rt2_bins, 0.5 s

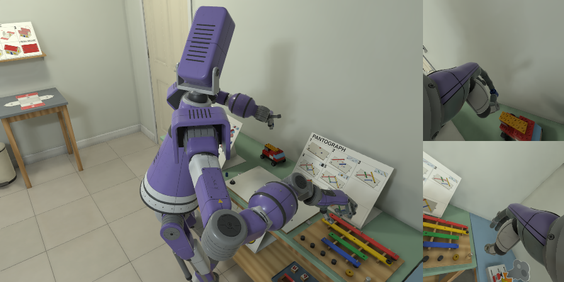R 458 -317 290, 40 -9 -91, 92 4 40, 42, tips 15 18 124, 24 75 125, 6 76 125, -10 40 66. L 475 498 219, 34 23 -91, -25 -91 -32, 4, tips 17 -33 106, 19 -58 108, 6 -45 63, -10 -43 56. Base. Camera -25 -1004 981, 9 87 -48, 99 -11 -1

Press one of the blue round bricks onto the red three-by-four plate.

0 128 128 128 128 128 128 144 128 128 128 128 128 128 128 128 128 128 128 128 128 128 128 128 128 128 255 129 128 128 128 128 128 128 128 128 128 128 128 137 111 128
